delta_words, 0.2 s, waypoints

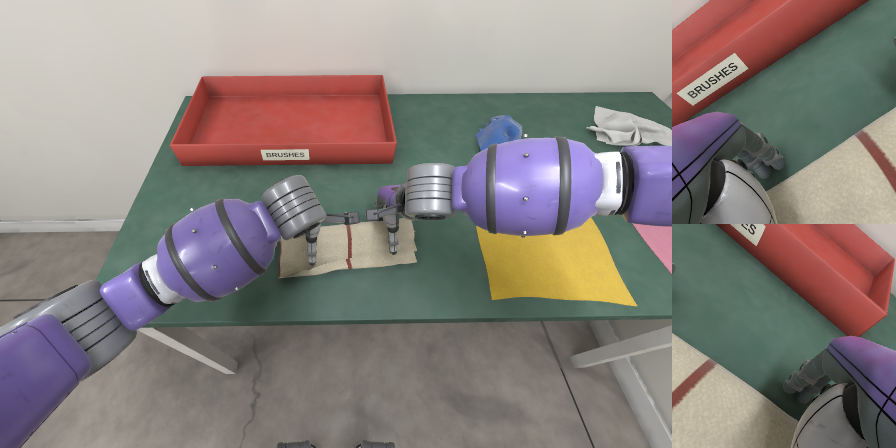R 108 518 352, 2 99 -11, -14 11 98, 96, tips 15 -8 124, 21 102 125, 4 102 126, -12 102 122. L -55 519 328, 1 99 -11, 14 -11 -98, 96, tips 15 9 124, 21 -102 125, 4 -102 125, -13 -103 121. Base. Head 0 55. Camera 548, 0 82 57, 100 0 0

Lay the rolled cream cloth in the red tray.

R up 1 away 1 tipaway 2 tipleft 1 close 1t500500500i500500500m500500500r500500500 L away 2 tipaway 2 open 1t500500500i500500500m500500500r500500501 B500500500 E501500
